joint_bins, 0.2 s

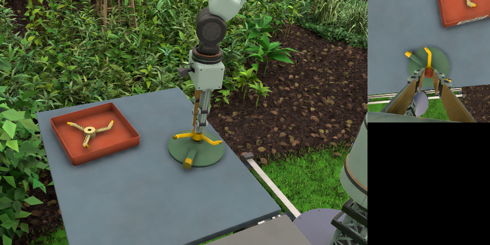R joints -49 40 115 1 25 168, 478 526 111, 0 0 -100, 87 -49 -1, 27. Torso joints 154. Base. Camera -197 1253 833, 58 -56 -59, -66 -75 7

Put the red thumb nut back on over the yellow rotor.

128 128 128 128 128 128 0 128 128 128 128
